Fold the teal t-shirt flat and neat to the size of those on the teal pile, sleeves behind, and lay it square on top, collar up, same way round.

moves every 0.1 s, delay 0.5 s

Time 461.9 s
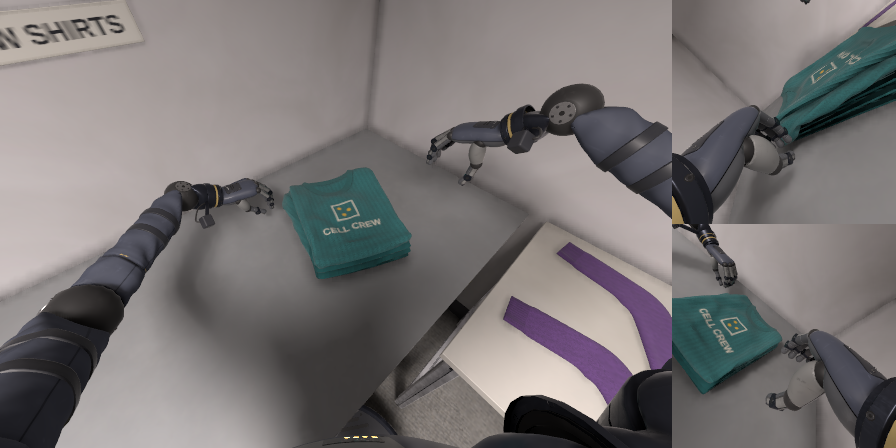C548 R562588372488598512431483570069t515505624i521589626m504589625r487589622l473590609e628560285 L446635386538589526426546451012t515467624i521440625m504440626r488439621l472437609e405594287 E491549

L501500501
hold
L500500500
hold
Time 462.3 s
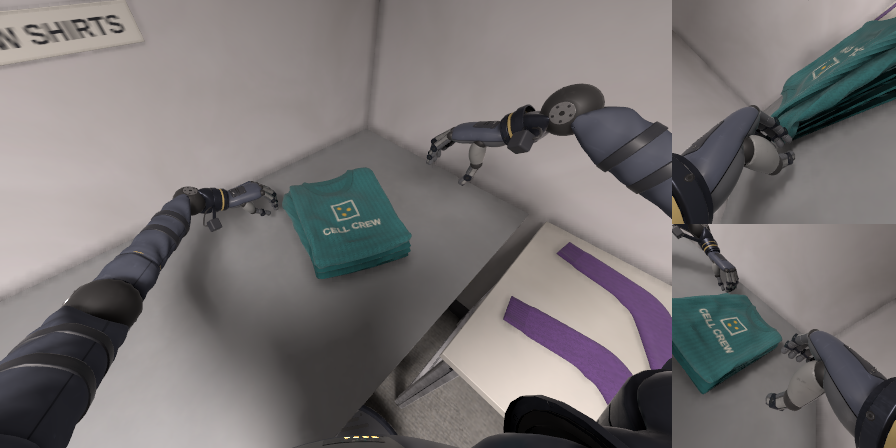C548 R562588372488598512431483570069t515505624i521589626m504589625r487589622l473590609e628560285 L448640389541587527428549451012t515467624i521440625m504440626r488439621l472437609e411595290 E491549

L501501500
L502502501501500499500
L503503502
L505505502501500499500
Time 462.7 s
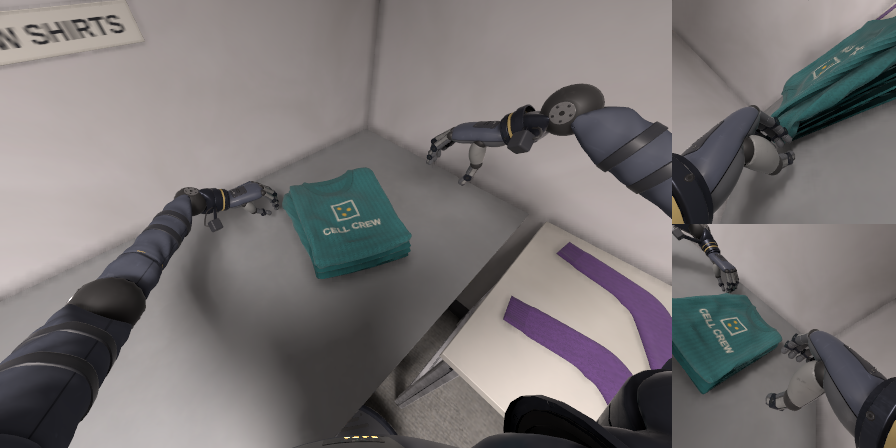C548 R562588372488598512431483570069t515505624i521589626m504589625r487589622l473590609e628560285 L448640389541587528428550452012t515467624i521440625m504440626r488439621l472437609e412595291 E491549

L506505503501500498500
L507504503502500498500
L506502503502500498500
L506501502501500498500
L506499502501500497500
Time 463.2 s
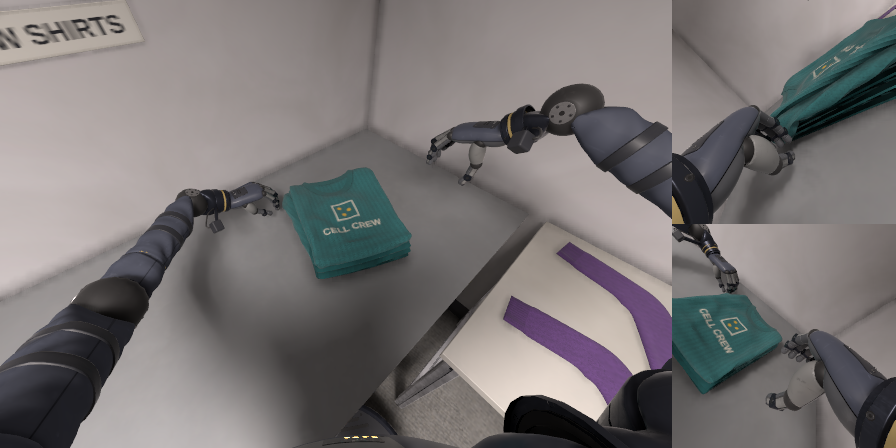C548 R562588372488598512431483570069t515505624i521589626m504589625r487589622l473590609e628560285 L449641390542586528428551452012t515467624i521440625m504440626r488439621l472437609e413595291 E491549

L506498502502500497500
L505497502502500498500
L505497502501500498500
L505497502501500498500
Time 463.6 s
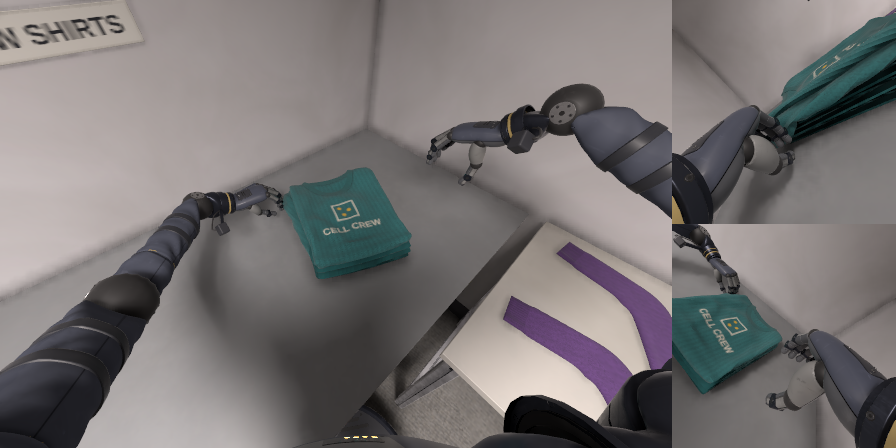C548 R562588372488598512431483570069t515505624i521589626m504589625r487589622l473590609e628560285 L452643391545584530430554453012t515467624i521440625m504440626r488439621l472437609e417595293 E491549

L505496502502500498500
L505496502
L505497502501500498500
L505497502501501498500
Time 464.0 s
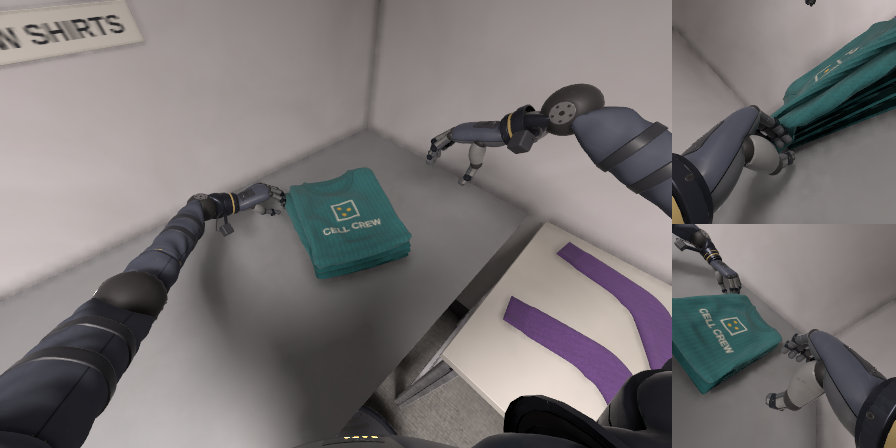C548 R562588372488598512431483570069t515505624i521589626m504589625r487589622l473590609e628560285 L455642392548582532432558455012t515467624i521440625m504440625r488439621l472437609e419595294 E491549

L505496501
L504496501501501499500
L504497501i500498501
L504496501501500499500i500497501
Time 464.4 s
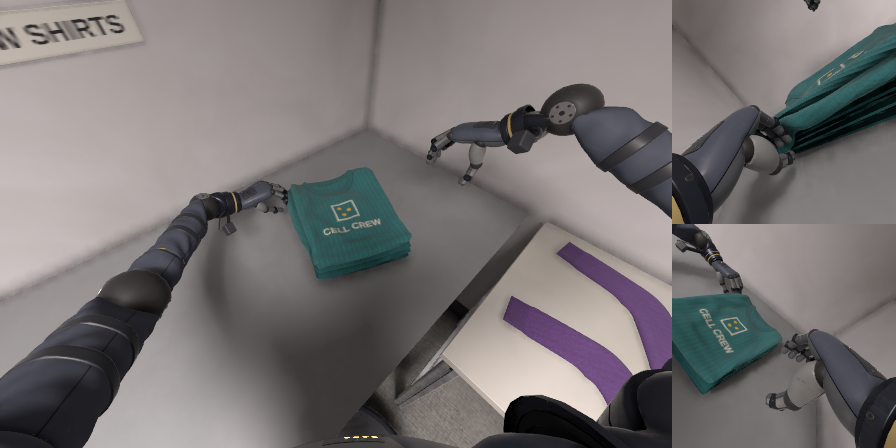C548 R562588372488598512431483570069t515505624i521589626m504589625r487589622l473590609e628560285 L457640393550580534434560456012t515467624i521440625m504440625r488439621l472437609e421595294 E491549

L504496501501500499500
L503498500
L502499500500501499500i501497501
L500500500
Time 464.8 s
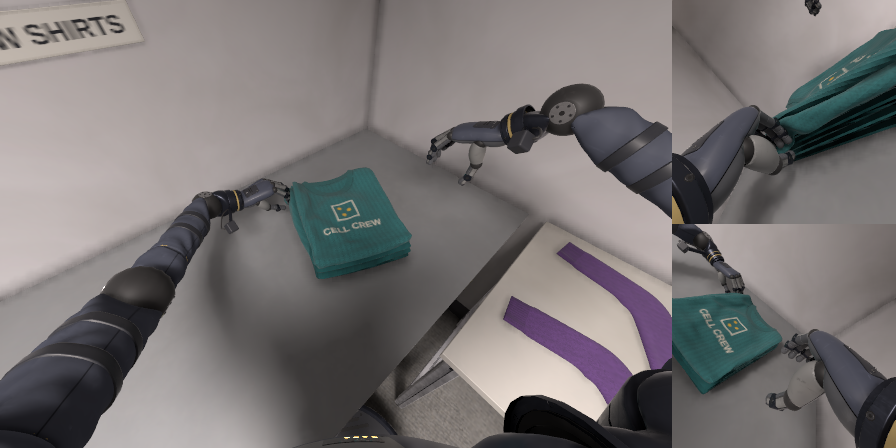C548 R562588372488598512431483570069t515505624i521589626m504589625r487589622l473590609e628560285 L459639394552578534434563458011t515467624i521441625m504440625r488439621l472437609e422594296 E491549

L500499500500500500500
Li500501499
L500500500
hold
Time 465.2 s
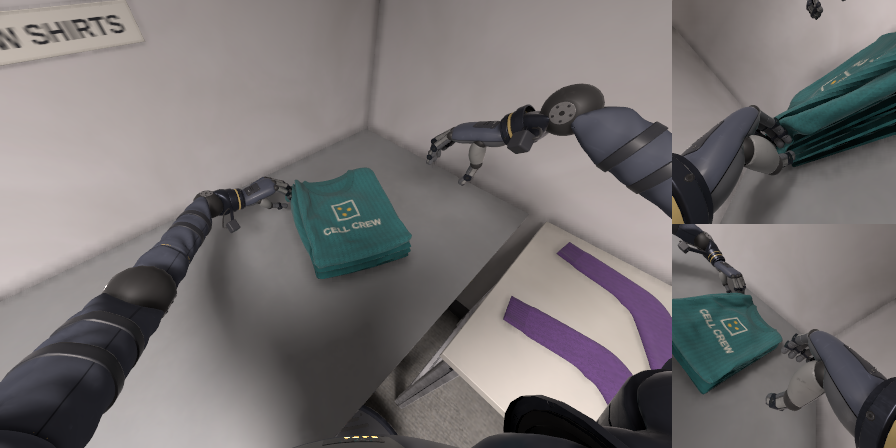C548 R562588372488598512431483570069t515505624i521589626m504589625r487589622l473590609e628560285 L460637395553577535435564459012t515467624i521440626m504440625r488439621l472437609e423594296 E491549

hold
hold
hold
L498500499
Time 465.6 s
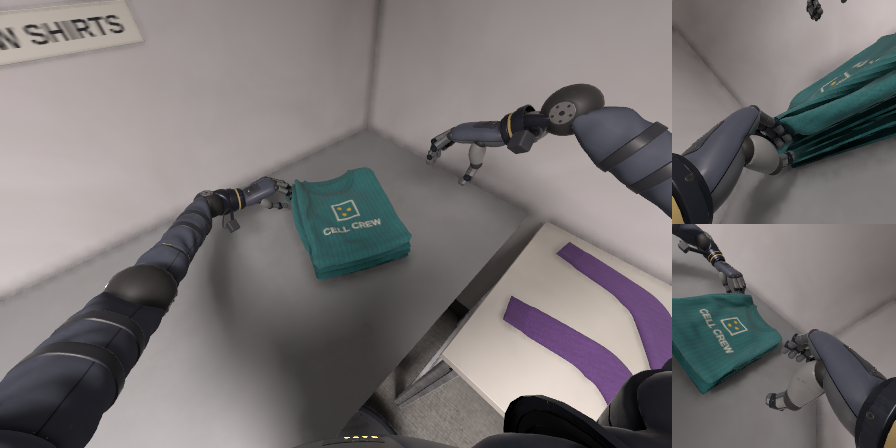C548 R562588372488598512431483570069t515505624i521589626m504589625r487589622l473590609e628560285 L460637395554577535435564459013t515467624i522438626m504440625r488439621l472437609e423594296 E491549

L497500499
L496500498499500501500
L495500497
L492501496499500501500
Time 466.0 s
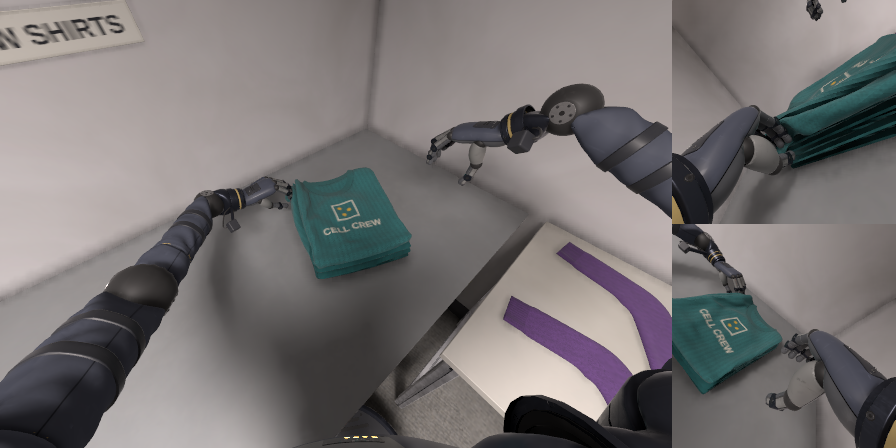C548 R562588372488598512431483570069t515505624i521589626m504589625r487589622l473590609e628560285 L461637395554577535435564459012t515467624i521439625m504440625r488439621l472437609e423594296 E491549

L491500495499500502500e486502494
L491499495499500502500
L491500494499500502500
L492500493498500502500
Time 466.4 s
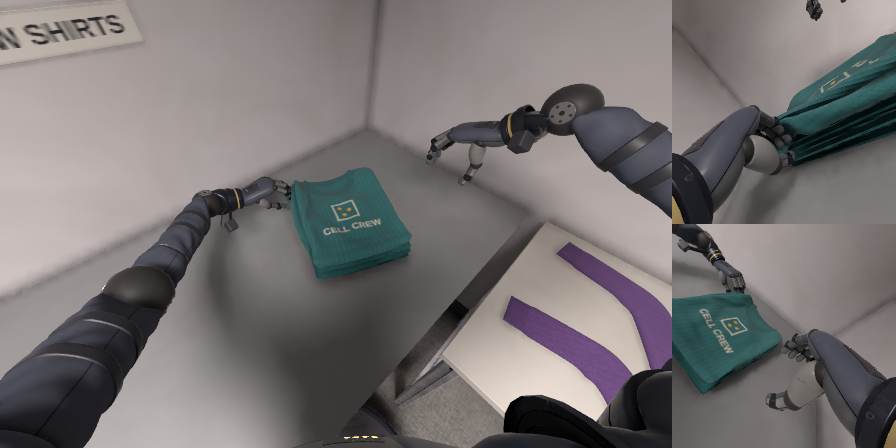C548 R562588372488598512431482570069t515505624i521589626m504589625r487589622l473590609e628560285 L459637394553577534435563458012t515467624i521439625m504440625r488439621l472437609e422594295 E491549

L493500492497501503500
L494499489497502504500
L495499486498502505500
L495500483498502505500
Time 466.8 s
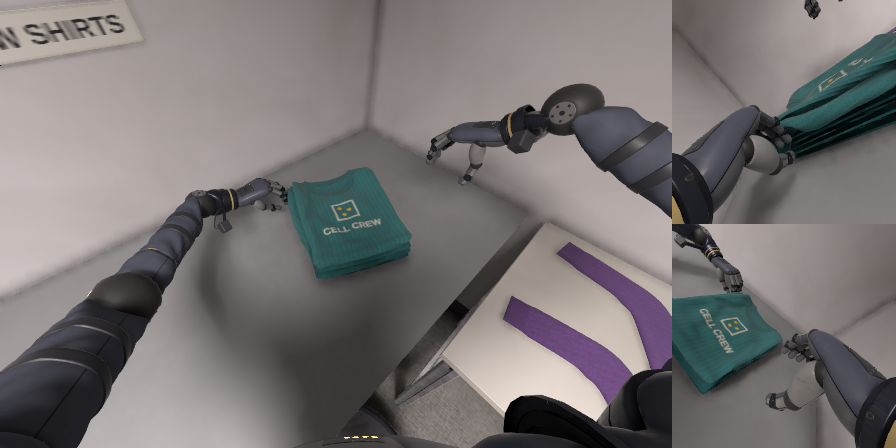C548 R562588372488598512431483570069t515505624i521589626m504589625r487589622l473590609e628560285 L456637392551579533433561457012t515467624i521439625m504440625r488439621l472437609e417595293 E491549

L497499481497502504500
L498500482497501503500
L498499485498501503500
L499500488499501502500
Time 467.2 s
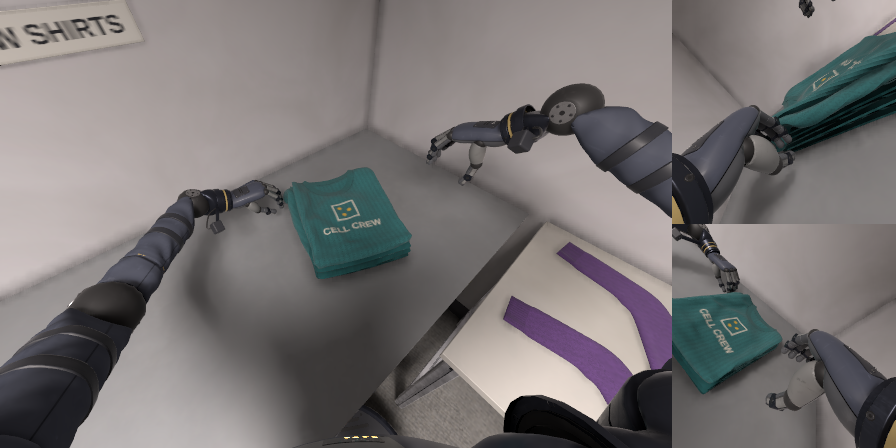C548 R562588372488598512431482570069t515505624i521589626m504589625r487589622l473590609e628560285 L452637387547583529429555456012t515467624i521439625m504440625r488439621l472437609e411596289 E491549

L500500492499501501500
L500500496499501501500
hold
hold
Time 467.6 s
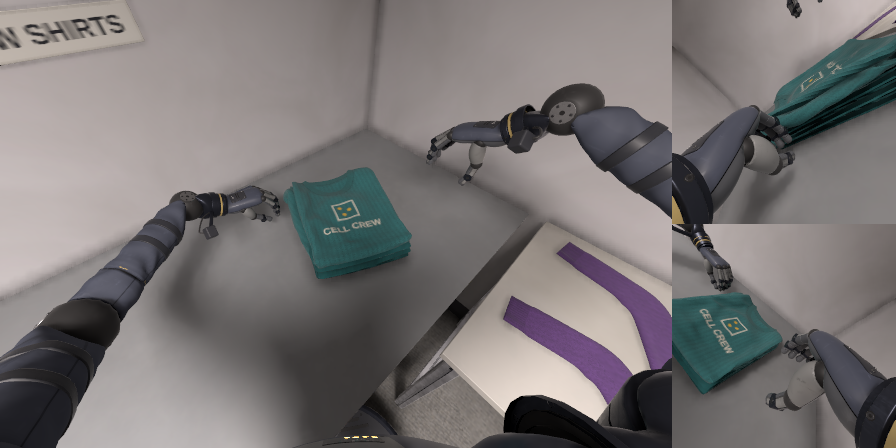C548 R562588372488598512431482570069t515505624i521589626m504589625r487589622l473590609e628560285 L451637380542587525425549456012t515467624i521439625m504440625r488439621l472437609e403598283 E491549

hold
L497500500t500503500i500497500m500497500r500497500l500497500
L494500500499500501500t500505500i500496500m500495500r500496500l500496500
L492500501498500503500t500509500i500492500m500491500r500492500l500491500
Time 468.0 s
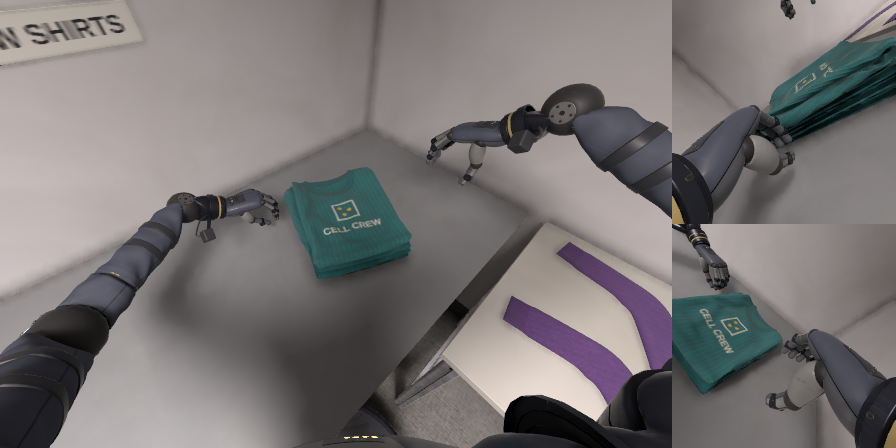C548 R562588372488598512431483570069t515505624i521589626m504589625r487589622l473590609e628560285 L451637377541588523423547456012t515467624i521439625m504440625r488439621l472437609e400598280 E491549

L489500502498500504500t500504500i500497500m500496500r500497500l500496500
L486500502498500505500t500510500i500490500m500491500r500490500l500490500
L484501501497500505500t500503500i500497500m500497500r500497500l500497500
L483500502497500505500t500511500i500489500m500490500r500489500l500490500
L483500502497500506500t500503500i500498500m500498500r500498500l500498500
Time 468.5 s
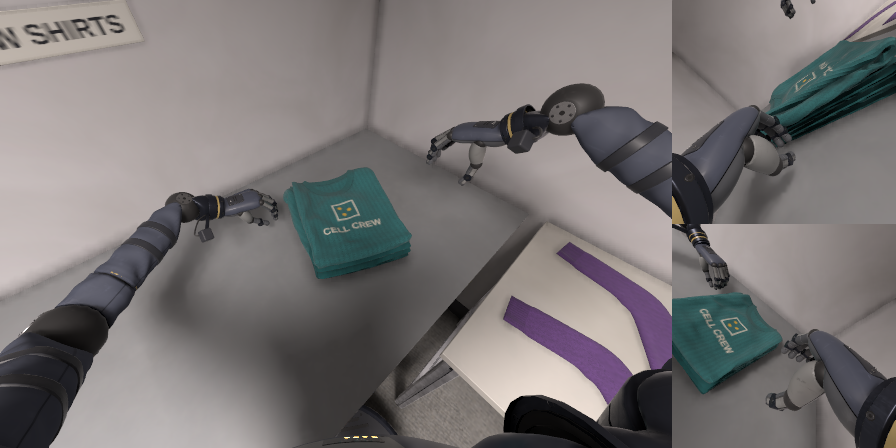C548 R562588372488598512431482570069t515505624i521589626m504589625r487589622l473590609e628560285 L450637377540589523423546456017t515469624i521437625m504437625r488436621l472435609e400598280 E491549

L483501502497500506500t500510500i499490500m500490500r500490500l500491500e496488505
L483501502497500505500t500502500i499498500m500498500r500498500l500497500
L485500501497500504500t500510500i500490500m500490500r500490500l500490500
L489500501498500504500t500502500i500498500m500498500r500498500l500498500
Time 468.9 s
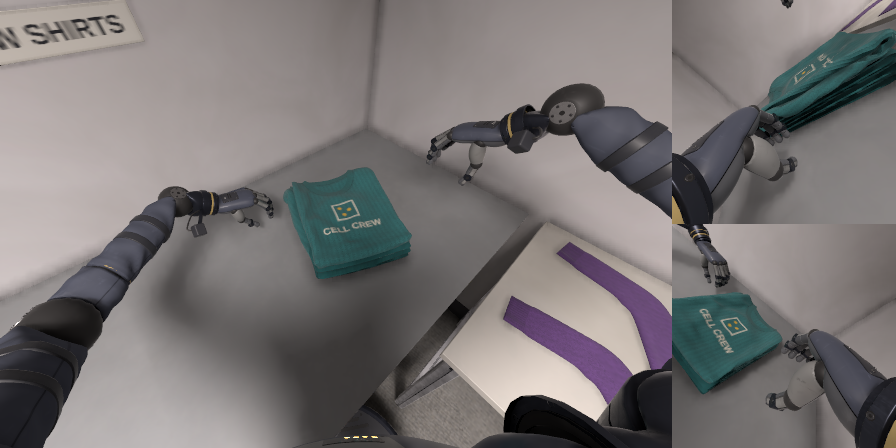C548 R562588372488598512431482570069t515505624i521589626m504589625r487589622l473590609e628560285 L444638377535592520420540455032t515477624i521430625m504429625r488429622l472427609e399595282 E491549

L492500501499500503500t500510500i500490500m500490500r500490500l501492499
L494501501499500502500t500516500i500485500m500485500r500485500l500488496
L497500500499500502500t500523498i500479499m500477499r500478500l500485494
Lm500483499
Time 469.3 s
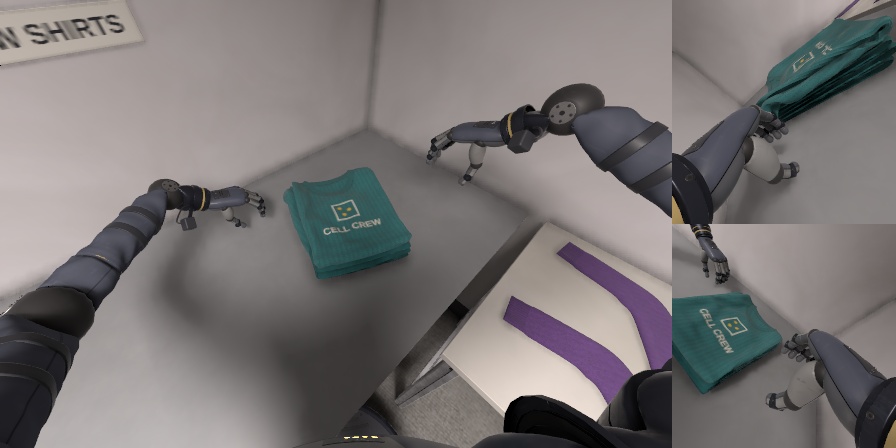C548 R562588372488598512431483570069t515505624i521589626m504589625r487589622l473590609e628560285 L436638378527595515417531453048t515484625i521422625m504422626r488421622l472419609e397590284 E491549

L500499500500500500500i500492499l500493496
Ll499493497
L500500500r500499500
hold
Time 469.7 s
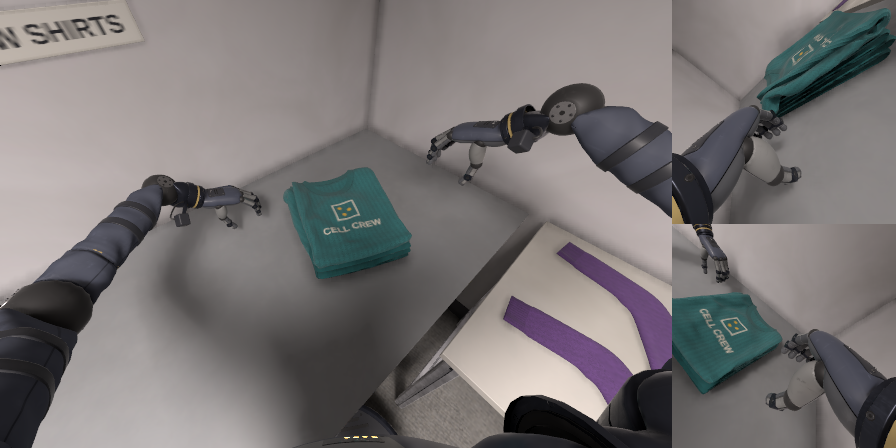C548 R562588372488598512431482570069t515505624i521589626m504589625r487589622l473590609e628560285 L431638378522597512416525452070t515495625i521410626m504411626r487410622l472408608e398588286 E491549

hold
Lt503498501i500498499l500501500
Lt526483503i501490495m500494500r500498499
Lt553453494i503480490m500483497r499489496l499498499
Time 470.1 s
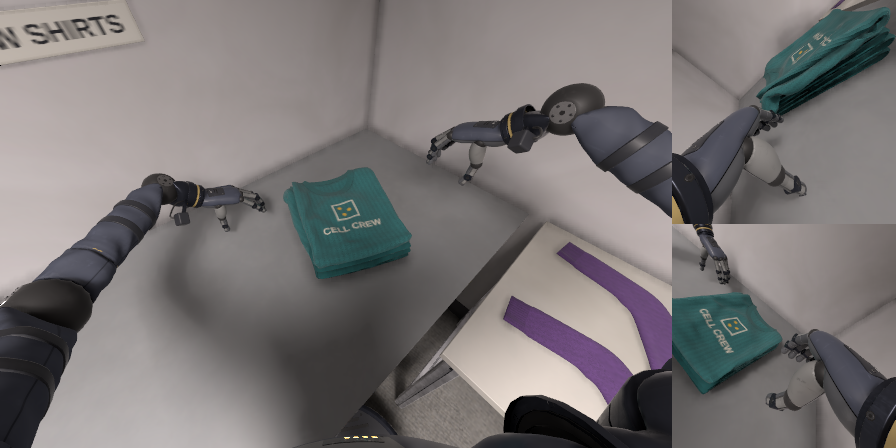C548 R562588372488598512431482570069t515505624i521589626m504589625r487589622l473590609e628560285 L431638378521597512416524452096t515512623i521394624m504394625r487394622l473400604e397588286 E491549

Lt557425474i505468478m500469490r498482492l495492495
Lt528411456i505472477m500463481r496468480l491486489
Lt490425457m501475485r496478485l491486487
Lm501489491l494491491
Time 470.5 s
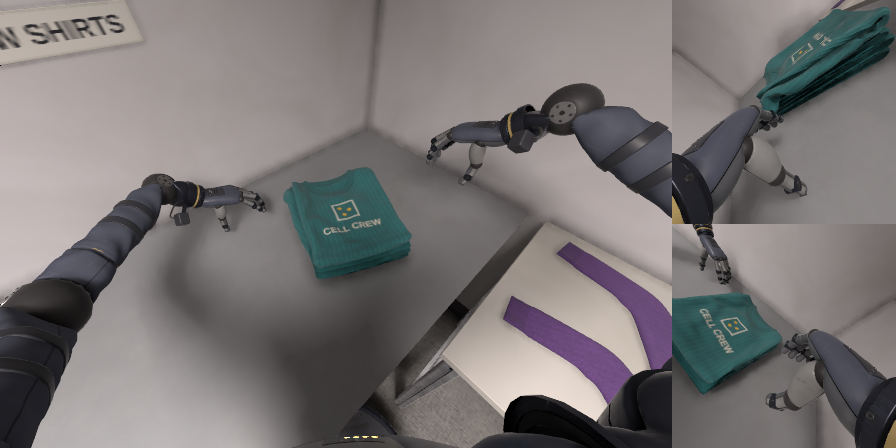C548 R562588372488598512431483570069t515505624i521589626m504589625r487589622l473590609e628560285 L431638378521597512416524452096t517512623i521394624m504394625r487393622l472397602e397588286 E491549

Lm500494493r499493492l497495494
Lt492494497i500497496l498496496
Lm500496496r500495495
L503500501501500499500
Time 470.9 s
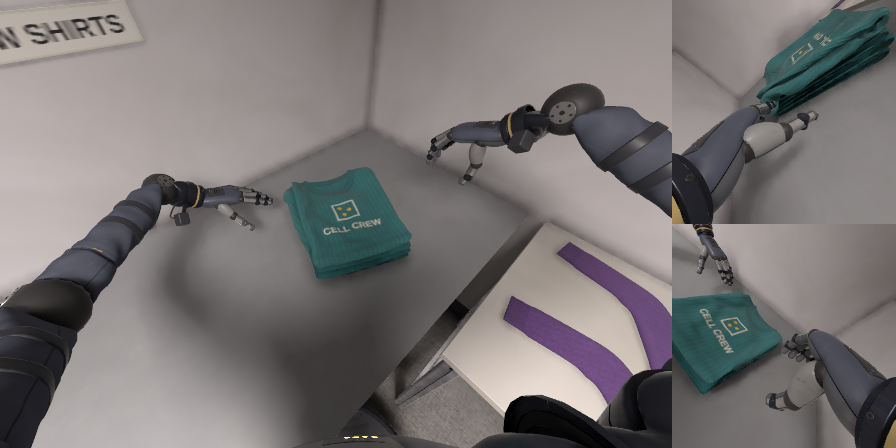C548 R562588372488598512431483570069t515505624i521589626m504589625r487589622l473590609e628560285 L431638378521597512416524452063t580441601i525365606m504362616r485373613l467389597e397588286 E491549

L505500502t501501500l500499499
L508500503502500499500t501500499l500499498
L510500503503499498500t500500499
L512501503503499498500
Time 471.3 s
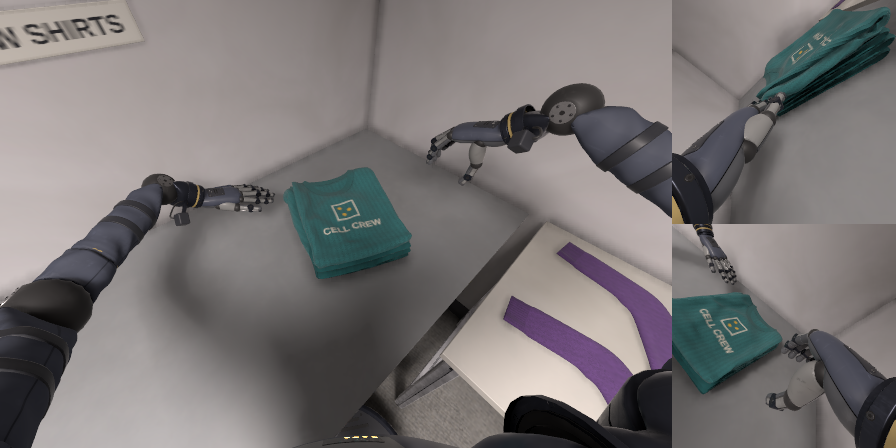C548 R562588372488598512431483570069t515505624i521589626m504589625r487589622l473590609e628560285 L431638378521597512416524452028t557397575i526359601m504348603r483356598l460377586e397588286 E491549

L512502504503500498500l500499499
L512501504504500498500
L511502504504499498500
L510502503503499498500l499499498
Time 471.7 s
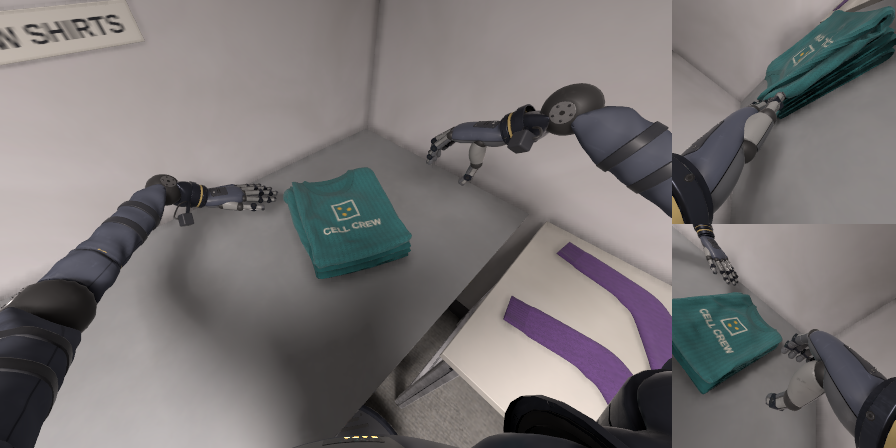C548 R562588372488598512431483570069t515505624i521589626m504589625r487589622l473590609e628560285 L434638379523596515416527452028t557397574i526359601m504347602r483355597l460377585e398589286 E491549

L509504502502500498500
L508506503502500499500
L508507503502499500500l500499499
L507508502
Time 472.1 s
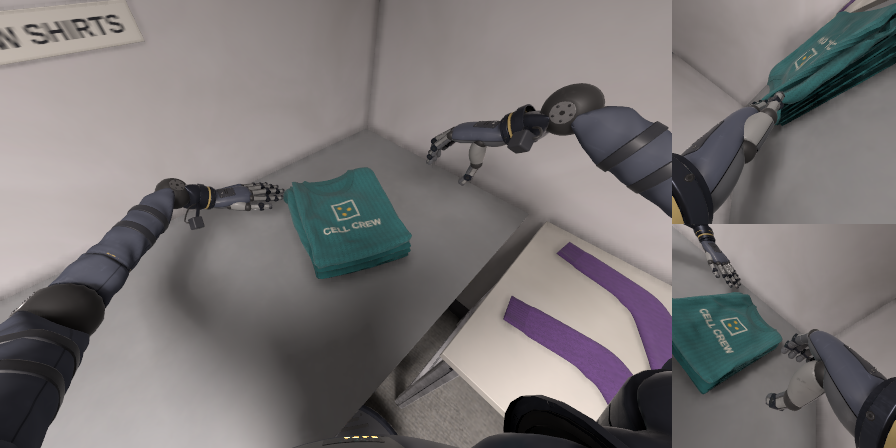C548 R562588372488598512431483570069t515505624i521589626m504589625r487589622l473590609e628560285 L439639381526595520418532453028t556396574i526359601m505347602r483355597l460377585e400591286 E491549

L507509502501500499500l500499499
L507509502502500499500l500499498
L507507502
L508505503501500500500
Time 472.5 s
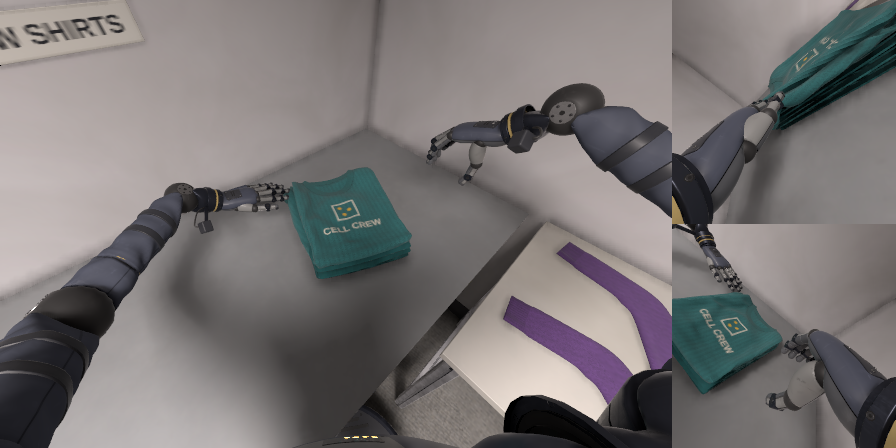C548 R562587372488598512431483570069t515505624i521589626m504589625r487589622l473590609e628560285 L443641383528593523419535454028t556396574i526359601m505347602r483355597l460378586e402594286 E491549

L508503503l500499499
L509502503
L509502503l500498498
L509502503i501497496l499498498
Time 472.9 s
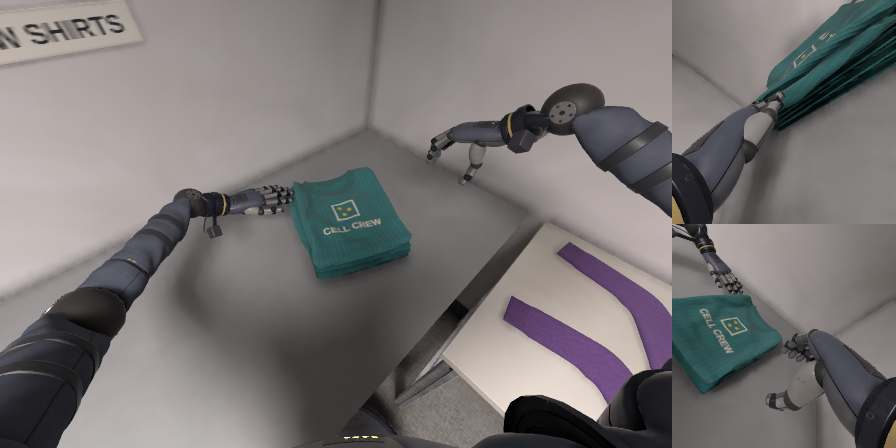C548 R562588372488598512431483570069t515505624i521589626m504589625r487589622l473590609e628560285 L447645384528593525419537454028t556396574i526359601m504347602r483355597l460377586e405596286 E491549

L510501503
L509501503i501496495
L506501503i501496494l500501500
L505500502i500496494l500501501
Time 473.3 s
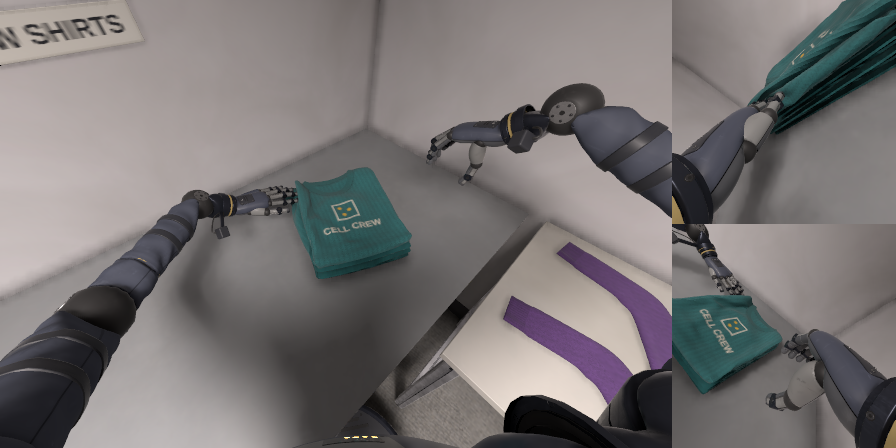C548 R562588372488598512431483570069t515505624i521589626m504589625r487589622l473590609e628560285 L450646385528592526419537454028t556396574i526359601m504347602r483355597l460377586e408596288 E491549

L504500501i500498496
Li500498495l500500501
hold
Li501497493
